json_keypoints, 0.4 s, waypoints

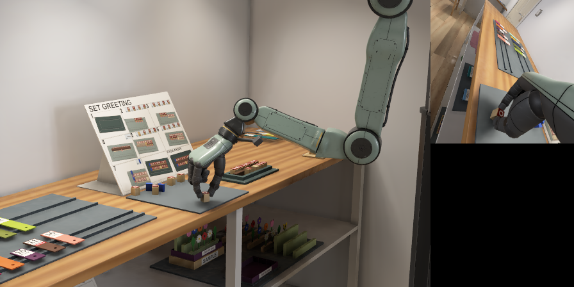R 564 -71 890, 7 -12 -99, 90 44 1, 5, tips 19 39 149, 21 74 150, 8 53 87, -13 49 77. Base. Camera 586 1801 1419, -3 -98 -20, -100 2 1
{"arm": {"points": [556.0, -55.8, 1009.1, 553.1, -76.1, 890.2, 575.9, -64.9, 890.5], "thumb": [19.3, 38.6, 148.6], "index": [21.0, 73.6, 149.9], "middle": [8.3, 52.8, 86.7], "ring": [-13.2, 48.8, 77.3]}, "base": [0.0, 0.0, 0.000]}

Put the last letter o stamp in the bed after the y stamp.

{"arm": {"points": [552.2, -66.9, 1042.6, 551.3, -86.1, 923.7, 569.1, -76.9, 923.8], "thumb": [19.5, 45.0, 147.1], "index": [21.7, 68.0, 148.5], "middle": [8.3, 52.7, 81.7], "ring": [-13.2, 48.7, 73.3]}, "base": [0.1, 0.0, -0.001]}
